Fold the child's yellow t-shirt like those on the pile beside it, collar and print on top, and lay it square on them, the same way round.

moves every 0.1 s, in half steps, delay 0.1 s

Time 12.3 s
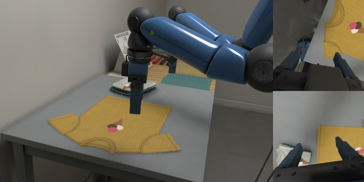C520 R542573527500600500492500400094e595538473 L504573422500600500508500600094e567528375

hold
E510502
E535506
E568512
E597517
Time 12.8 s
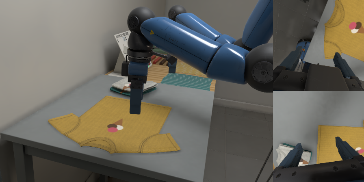C520 R542573527500600500492500400094e595538473 L504573422500600500508500600094e567528375

E612519
E607518
E583514
E549509
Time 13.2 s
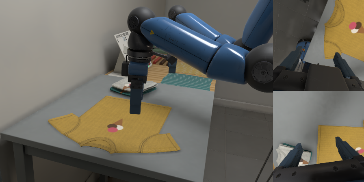C520 R542573527500600500492500400094e595538473 L504573422500600500508500600094e567528375

hold
hold
hold
hold
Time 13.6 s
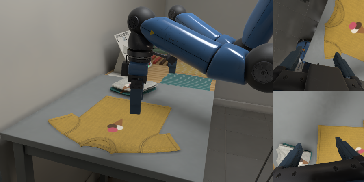C520 R542573527500600500492500400094e595538473 L504573422500600500508500600094e567528375

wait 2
B500499499
B499494495
B498485489
B497475482
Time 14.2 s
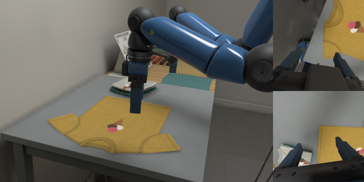C520 R543572529500600500491500400094e596538474 L504573424500600500509500600094e567528377

B496466477
B495460472
B494456469
B493455467
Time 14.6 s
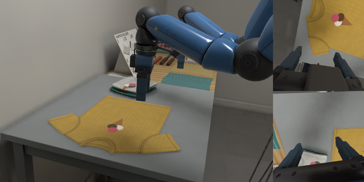C520 R557573552500600500484500401094e604538490 L510573450500600500516500599094e569528395

B493455467
B494458469
B495462472
B496468477
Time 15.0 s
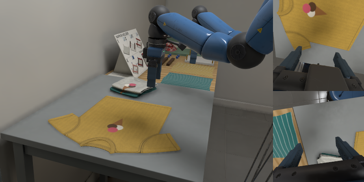C520 R578573578500600500474500403094e619538512 L521573481500600500526500597094e574528421

B497476482
B498485488
B499493495
hold
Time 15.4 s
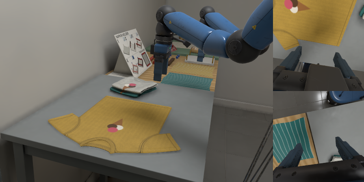C520 R589573590500600499469499405094e628538524 L527573497500600499531501595094e577528435

hold
hold
L501500502
hold
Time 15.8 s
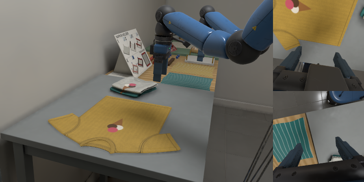C520 R588573589500600500469500405094e628538524 L526573495500600500531500595094e578528435

hold
hold
hold
hold
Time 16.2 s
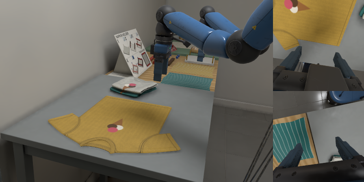C520 R588573590500600500469500405094e628538524 L527573496500600500531500595094e578528436

R487498492500494500500 L491500492500506500500
R475500487500488500497 L482500489500512500497
R466500486500486500500 L476498485500514500500
R459500484500484500500 L471498482500516500494
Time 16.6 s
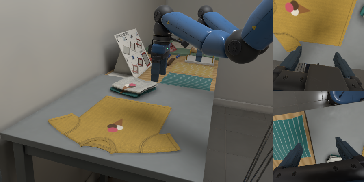C520 R584573587500600500475500403094e627538524 L524573494500600500536500593094e577528435

R453498477500480500497 L468500479500520500500
R450498474500478500494 L465498476500522500500
R447496473500476500500 L462496474500524500500
R443496472501474502497 L460496473500524500494
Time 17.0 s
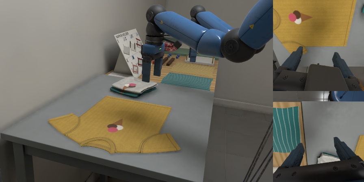C520 R574573583501600500490500400085e623537524 L517572489500600500551500586088e574527434

R438494472501474502500 L458496474500526500500
R436494470500472500497 L455494470500528500497
R433492469498470501500 L452490469501530502500
R431490468498470501497 L452490467501530502497
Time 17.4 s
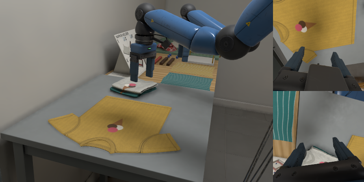C520 R560571576500600500512500401079e617536524 L507571483500600500567500574079e568525433

R428486466500470500500 L452488467500530500500
R428484465500470500496 L449484466500532500496
R428482465501468502500 L449482466500532500500
R426480465501466502496 L449480466498532501496
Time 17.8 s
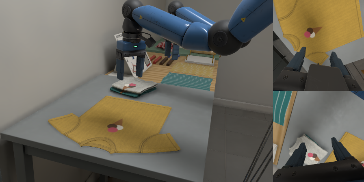C520 R543568569500600500535500406072e608532525 L496569475500600500583499555072e562522431

R426476465500468500500 L449476466498532501500
R426474465498468501497 L449474466500532500497
R426472465498468501500 L449472466500532500500
R426468465501468502497 L449468466500532500497
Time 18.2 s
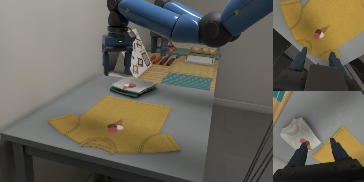C520 R527563561500600500558500418065e597526525 L484563468501600500594499533065e554517430

R428464466501468502500 L449466466501532502500
R431464468500470500496 L452464467501530502496
R433462467500472500500 L454462469500528500500
R435460468500472500500 L455462470500528500500
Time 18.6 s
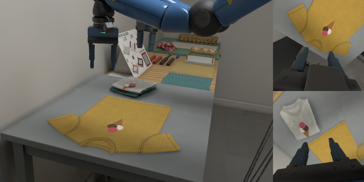C520 R511556553500600500575500434058e584517525 L473556460500600500600500509058e546510428

R438460472501472502500 L457462472500528500500
R443460472501474502495 L460460473500526500495
R447462473498476501500 L462460474500524500500
R450462476498478501500 L465462476501522502500
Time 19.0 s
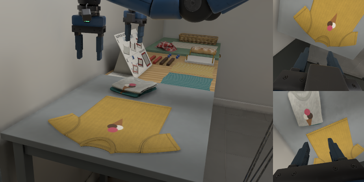C520 R495546546500600500589500454053e570503523 L462546454501600500599499486053e536498425

R453462479501480502500 L468464479501520502500
R458466480501482502497 L473466481498518501497
R465470482500486500500 L476470485498516501500
R473474488500488500500 L481474487500512500500
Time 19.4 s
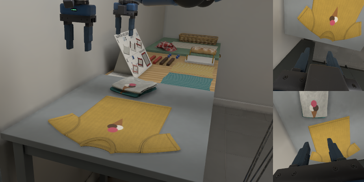C520 R486539542500600500594500466050e563490521 L456539449500600500596500472050e531489424

R485484492 L489484493
L497494497500502500500
hold
hold
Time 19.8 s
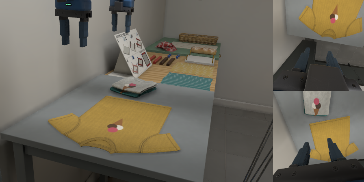C520 R484537540500600500595500469050e561487521 L454537448500600500595500469050e530487424

hold
hold
R500502500 L500502500
R500506500e500506500 L500508500e500510500
R500514500e500516500 L502514499e500520500
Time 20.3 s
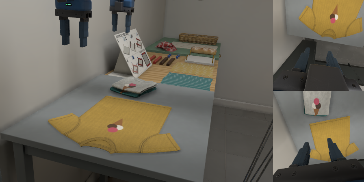C520 R484537541500600500595500469050e561487521 L454537448500600500595500469050e530487424

R500524500e500526500 L502524499e500526500
R500530500e500532500 L500530500e500532500
R500538500e500540500 L500538500e500538500
R500544500e500544500 L500544500e500542500
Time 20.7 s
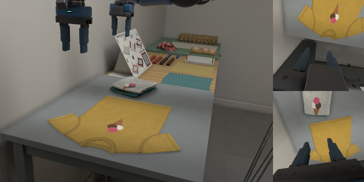C520 R484542541500600500595500469050e561492521 L454543448500600500595500469050e530492424

R502552499e502546499 L500552500e502544499
R502548499e502542499 L500548500e502542499
R500540500e500538500 L502540499e500540500
R500538500e500538500 L502536499e500540500
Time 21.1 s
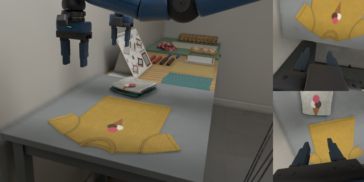C520 R484553541500600500595500469050e561502521 L454554448500600500595500469050e530502424

R502540499e500540500 L500538500e500540500
R502540499e500542500 L500540500e500540500
R502540499e500542500 L500542500e500542500
R500538500e500540500 L500540500e500542500
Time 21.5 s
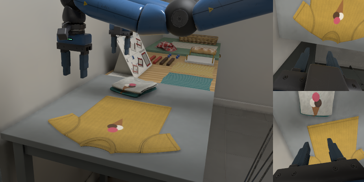C520 R484562541500600500595500469050e561511521 L454562448500600500595500469050e530511424

R500540500e500542500 L502540499e500542500
R500542500e500542500 L502540499e500542500
R502540499e500542500 L500540500e500542500
R502540499e500542500 L500540500e500542500
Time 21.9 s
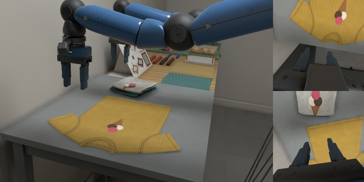C520 R484573541500600500595500469050e561523521 L454573448500600500595500469050e530523424

R500538500e500540500 L500538500e500542500
R500540500e500542500 L503540501e500544500
R500542500e500542500 L500542500e500544500
R502544499e500544500 L500546500e500544500
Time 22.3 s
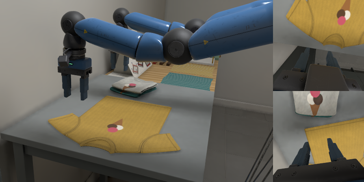C520 R484581541500600500595500469050e561530521 L454581448500600500595500469050e530530424

R502542499e500544500 L500542500e500544500
R500544500e500544500 L502542499e500544500
R500544500e500542500 L502542499e500544500
R500538500e500540500 L500540500e500542500
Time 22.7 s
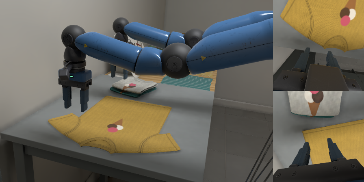C520 R484591541500600500595500469050e561540521 L454591448500600500595500469050e530540424

R502538499e500542500 L500540500e500542500
R502540499e500542500 L500540500e500542500
R500542500e500542500 L500540500e500542500
R500540500e500542500 L500538500e500544500
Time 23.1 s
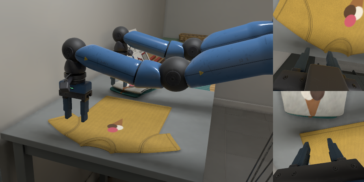C520 R484600541500600500595500469050e561549521 L454600448500600500595500469050e530549424

R500534500e500542500 L502534499e500544500
R500526500e500536500 L502528499e500536500
R500518500e500524500 L500520500e500524500
R502510499 L500508500
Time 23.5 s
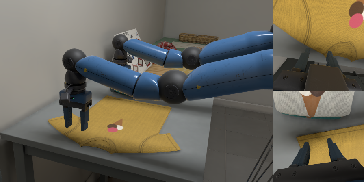C520 R484608541500600500595500469050e561558521 L454608448500600500595500469050e530558424

R502502499
hold
hold
hold
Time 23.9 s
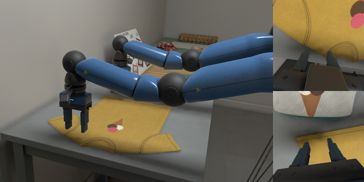C520 R484609541500600500595500469050e561559521 L454609448500600500595500469050e530559424

R500510500500498500500 L503510501
R501518502 L503518503
R501524502 L503524503
R503526501 L503524503
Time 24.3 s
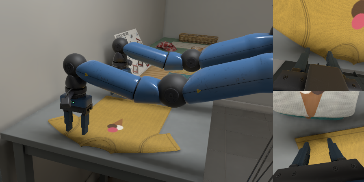C520 R484612541500600500595500470050e561560521 L454612449500600500595500469050e530560424

R502524499 L503524503
R500520500 L501518504501500502500
R500510500 L503510501
hold
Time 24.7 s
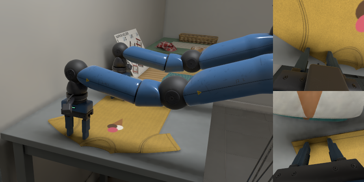C520 R484617541500600500595500470050e562560521 L455617449500600500595500469050e531562424

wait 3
R500500500
R500502500 L500502500
R500504500 L500506500
R500506500 L500506500
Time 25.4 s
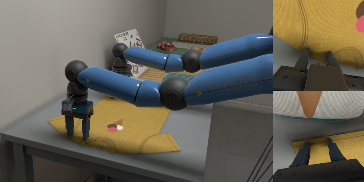C520 R484617541500600500595500470050e562560521 L455617449500600500595500469050e531562424

R500506500 L500508500
L500510500
R500506500 L500510500
hold
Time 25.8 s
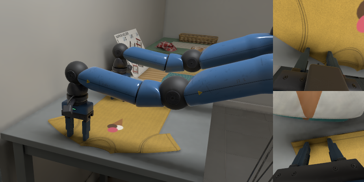C520 R484617541500600500595500470050e562560521 L455618449500600500595501469050e531562424

R500506500499500498492 L500510500500500500492
R500508500
R500508500500500500500
hold
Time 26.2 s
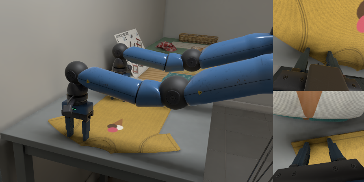C520 R484618541500600500595500470048e561559521 L455618449500600500595500469050e531562424

hold
hold
R500508500499500498493 L500510500500500500492
hold
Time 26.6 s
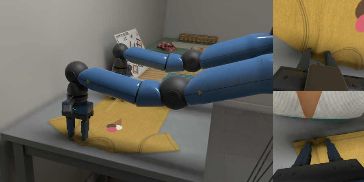C520 R484617541500600500595500470042e561560521 L455618449500600500595500469042e531562424

R500510500500500500500
hold
R500508500500500500492 L500512500500500500493
hold
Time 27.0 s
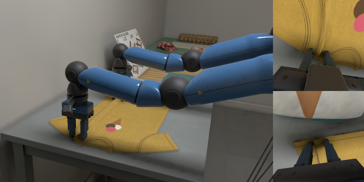C520 R484618541500600500595501470035e562560521 L455618449499600500595501469035e531562424

hold
R500510500 L500510500
R500510500499500498493 L500510500499500498492
hold
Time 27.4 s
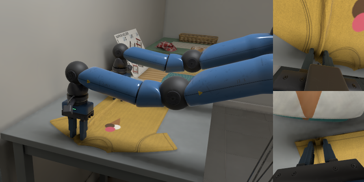C520 R484618541499600500595501470028e562561521 L455618449499600500595501469028e531562424

hold
hold
R500508500500500500492 L498512501500500500493
R500510500
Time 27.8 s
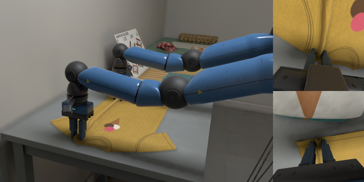C520 R484618541500600500595500470021e561560521 L455618449500600500595500469021e531561424

R498510501500500500494 L500510500500500500494
hold
R500510500
hold
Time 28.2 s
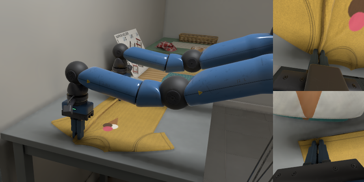C520 R484618541499600500595501470008e562560521 L455618449499600500595501469008e531562424

L500512500
hold
hold
R500512500
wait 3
R500510500
hold
hold
R500512500
hold
hold
R500510500
hold
hold
R500512500
hold
hold
R500510500
hold
hold
R500512500
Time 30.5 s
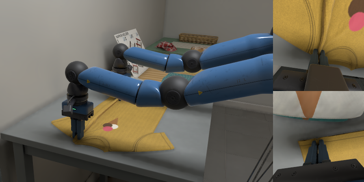C520 R484618541499600501595501470008e562561521 L455618449499600500595501469008e531562424

hold
hold
R500510500
hold
hold
R500512500
hold
hold
R500510500
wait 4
R500512500
hold
hold
R500510500
hold
hold
hold
R500512500
hold
hold
R500510500
hold
hold
hold
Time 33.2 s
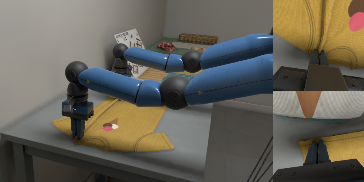C520 R484618541499600501595501470008e562561521 L455618449499600500595501469008e531562424

R500512500
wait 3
R500508500 L500508500
R500498500e498484501 L500498500e502490499
R500482500e498468501 L500482500500500500495e502472499
R500462500e498456501 L500464500e500458500
R502448499e498452501 L502448499e500454500
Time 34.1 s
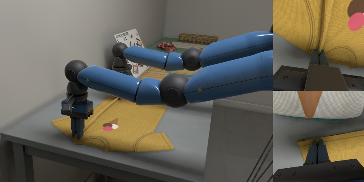C520 R484616541500600500595500470007e562557521 L455616450500600500595500469007e531559424

R502440499e498452501 L502440499e498454501
R502446499e500456500 L501446497e498454501
R500454500e500456500 L499454498e498456501
R500458500e498454501 L500456500e500456500
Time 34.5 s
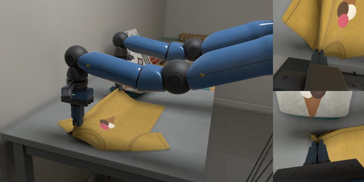C520 R484604541500600500595500470007e562547521 L455604449500600500595500469004e531549424

R500456500e498454501 L500458500e500456500
R502456499e500456500 L502458499e498454501
R502456499e500456500 L502454499e498454501
R502462499e498456501 L500460500e500456500
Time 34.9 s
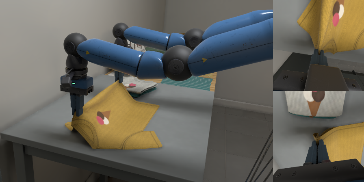C520 R484594541500600500595500470007e562537521 L455594449500600500595500469004e531539424

R500472500e498458501 L500472500e500460500
R500486500 L500486500
hold
hold
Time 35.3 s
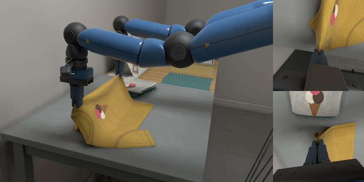C520 R484588541500600500595501470007e562529521 L455588449499600500595501469004e531531424

L500498500
hold
hold
hold
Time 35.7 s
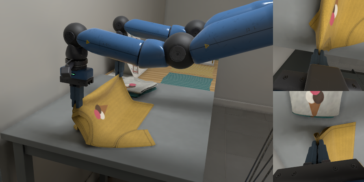C520 R484588541500600500595500470007e562530521 L455588449500600500595501469004e531531424

hold
hold
hold
R500488500501500502500 L500488500501500502500
R501478502502500506500 L500478500502500506500
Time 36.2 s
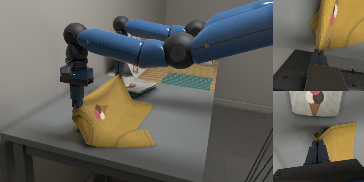C520 R484588541500600500595501470007e562530521 L455588449499600500595501469004e531531424

R501472502503500510500 L500470500503500510500
R500468500504500511500 L500466500504500511500
R498460501504500513500 L498460501504500513500
R498456501505500515500 L498458501505500515500
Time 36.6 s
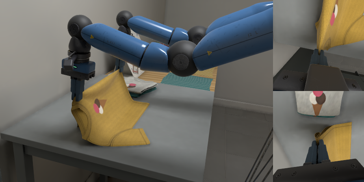C520 R484581541492600503595509470007e564535520 L455581450492600503595509469004e534537423

R498454501505500515500 L498454501505500515500
R498452501505500515500 L498452501505500515500
R498448501506500517500 L496448501506500517500
R498446501506500519500 L497446499506500519500
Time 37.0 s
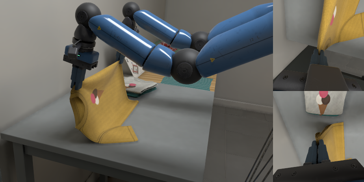C520 R483570541480598507593521470007e567541519 L454571450480598507593521470004e537542422

R499446503506500519500 L497444499506500519500
R497444503506500519500 L498444501506500519500
R496442501506500519500 L496442501506500519500
R498442501506500519500 L496442501506500519500
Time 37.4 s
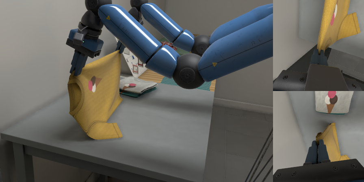C520 R482558542465593511589537472007e569544519 L453558450465593511589536471004e538545422

R498444501506500519500 L496444501506500519500
R496444501506500517500 L498444501506498519500
R496446501506500517500 L498446501506498519500
R498448501506500517500 L498448501506500517500
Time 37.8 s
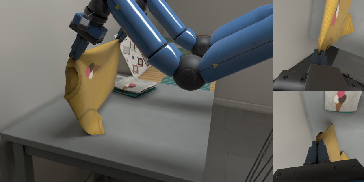C520 R482545542452587515583550474007e570545518 L453546450452586515582550474004e539546421

R501452502505500515500 L498452501505500515500
R499454503505500515500 L497454499505500515500
R498458501504500513500 L497458499504500513500
R498462501504500511500 L498462501504500511500
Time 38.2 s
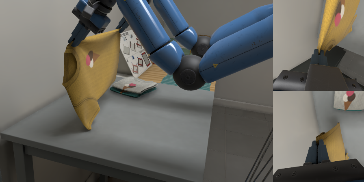C520 R481535542442580518576561476007e570545518 L452535450442579519576561476004e539546421

R498468501504500511500 L498468501504500511500
R501474502503500510500 L500474500503500510500
R500486500
R500494500501500502495 L500496500
